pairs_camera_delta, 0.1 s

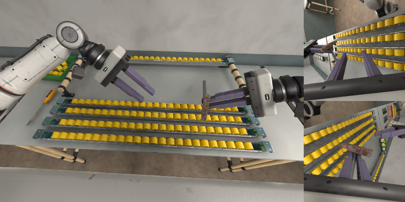R 193 8 417, -79 20 58, -45 -84 -31, 14. L -22 -22 421, 71 57 42, -69 43 58, 47. Base. Head 3 54. Camera 524, 0 -58 -81

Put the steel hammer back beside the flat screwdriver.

R: position x=-38 y=-16 z=-8 rotation rx=-2.5 ry=-6.6 rz=+5.4 grip=-14 | L: position x=-3 y=-19 z=-5 rotation rx=-8.5 ry=-1.1 rz=-6.6 | head pan=+0.1 tilt=+0.0
